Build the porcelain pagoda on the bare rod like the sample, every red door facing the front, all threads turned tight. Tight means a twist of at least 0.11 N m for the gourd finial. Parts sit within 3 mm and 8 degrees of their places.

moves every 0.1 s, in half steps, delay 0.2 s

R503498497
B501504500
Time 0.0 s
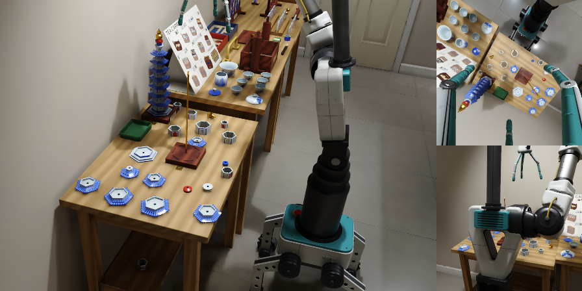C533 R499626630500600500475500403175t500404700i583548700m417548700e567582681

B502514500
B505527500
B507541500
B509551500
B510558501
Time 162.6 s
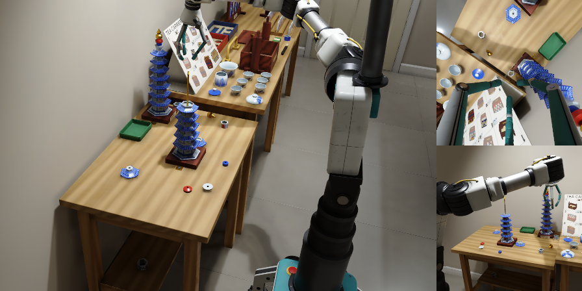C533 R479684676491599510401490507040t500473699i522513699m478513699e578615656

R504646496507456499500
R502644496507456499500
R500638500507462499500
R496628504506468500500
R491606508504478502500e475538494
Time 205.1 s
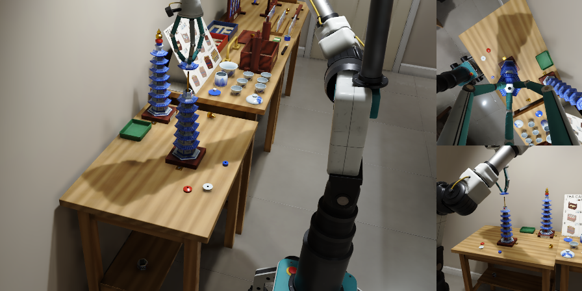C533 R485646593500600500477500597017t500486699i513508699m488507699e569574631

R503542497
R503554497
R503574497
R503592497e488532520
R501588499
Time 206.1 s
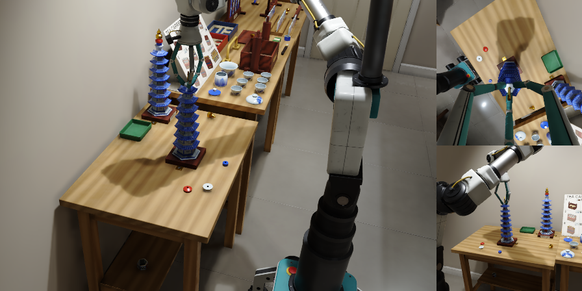C533 R485668593500600499476501597017t500485699i513508699m487507699e566582635

Rt500499500i501501500m499501500
Rt500498500i502501500m499501500
Rt500498500i502501500m498501500
Rt500497500i502501500m498501500
Rm498501500
Rt500498500m498501500
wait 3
R503468497
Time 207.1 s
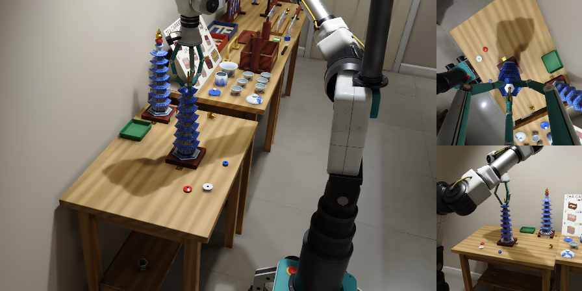C533 R485668593500600499476501597027t500480699i517510700m483510699e566582635

R503436497t500497500i503501500m497502500
R503400494501498501500t500493500i506503500m494503500e516470485
R507382485501494501500m495503500e519462479
R522402451501482501500t500497500
R541436413500466500500
R556470385500454500500
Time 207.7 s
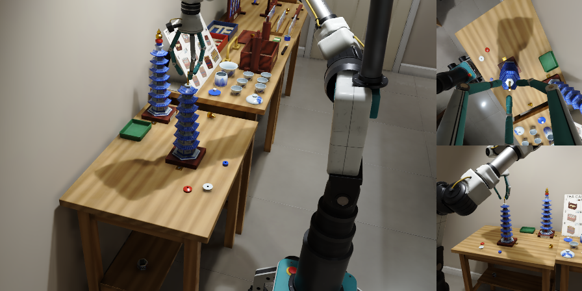C533 R486653592499600499474501597040t500473699i522513700m477513699e569576632

R564488373500448500500e493478476
R565498368500446500500
R565506368500444500500
R561532378500440500500
R552564395500434500500
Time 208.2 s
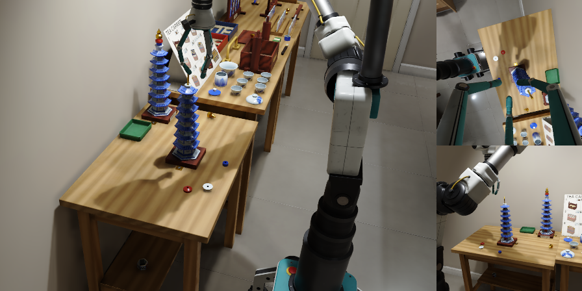C533 R497648569499600499444500583040t500473699i523513700m477513699e568571626

R540596417499432499500e452528490
R530618441499432499500
R521632461499436499500
R515638475499440501500
R509642486499442501500e446570513
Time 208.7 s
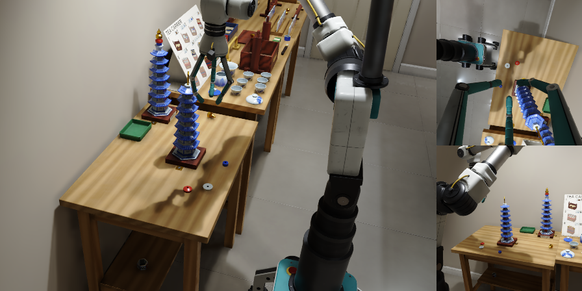C533 R505664551500600500413500549040t500473699i523513700m477513699e557576623

R506642492499444501500e447570509
R503642494500446500500e448572506
R503642497500446500500e449576505
R503644497500446500500
R503642497499448501500
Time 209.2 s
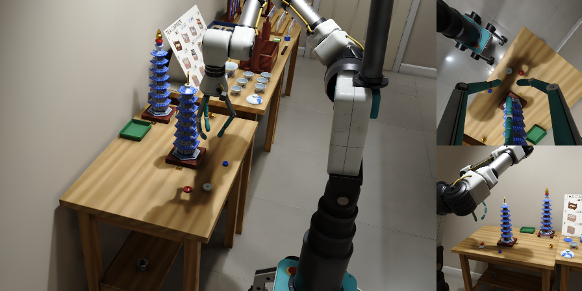C533 R506697549500600500400500507040t500473699i523513700m477513699e546590624

R503636497499454501500
R503626497500462503500e460578496
R503606497501474501500
R503584497501484501500
R503552497
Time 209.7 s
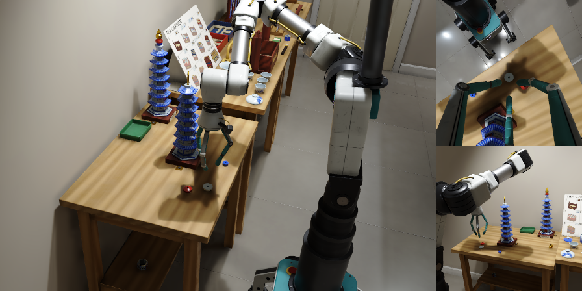C533 R506722549500600499402500478040t500473699i523513700m477513699e536606623

hold
hold
hold
hold
R500524500
